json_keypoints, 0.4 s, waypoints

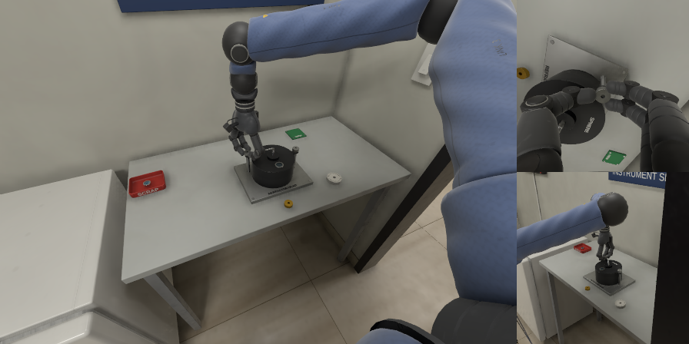R 731 -125 102, 0 0 -100, 88 47 0, 13, tips 0 -21 158, 15 14 160, -15 14 159. Base. Head -13 43. Camera 138 -24 569, 71 -17 -68, -23 -97 0
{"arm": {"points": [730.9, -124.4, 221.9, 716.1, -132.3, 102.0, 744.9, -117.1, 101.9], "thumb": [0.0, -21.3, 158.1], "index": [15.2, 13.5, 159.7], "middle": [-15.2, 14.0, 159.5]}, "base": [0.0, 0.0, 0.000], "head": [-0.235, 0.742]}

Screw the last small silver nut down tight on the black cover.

{"arm": {"points": [731.8, -124.2, 221.9, 711.2, -125.2, 102.0, 750.6, -123.8, 101.7], "thumb": [0.0, -25.2, 158.5], "index": [15.2, 18.4, 159.9], "middle": [-15.2, 18.0, 159.8]}}
